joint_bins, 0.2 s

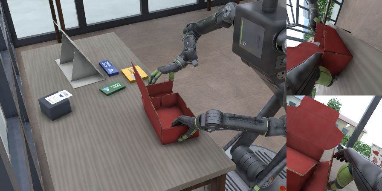R joints 25 57 -56 129 -13 -58 89, 469 -181 84, 51 21 -84, 86 -9 50, 80, tips 7 -1 123, 21 93 125, 4 94 125, -13 95 122, -28 96 107. L joints 29 35 -33 93 78 -56 -84, 521 131 19, 52 -17 -84, 9 99 -14, 5, tips 11 -35 123, 20 -55 123, 3 -56 126, -12 -60 121, -28 -61 109. Torso joints 389. Base. Camera 1036 1166 975, -28 -80 -54, -93 37 -7

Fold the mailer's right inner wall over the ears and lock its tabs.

135 128 125 129 134 129 113 211 131 128 128 128 129 128 128 128 128 128 128 128 128 128 128 128 128 128 128 128 128 128 1 128 128 128 128 128 128 128 128 128 128 128 128 128 128 128 128 128 128 128
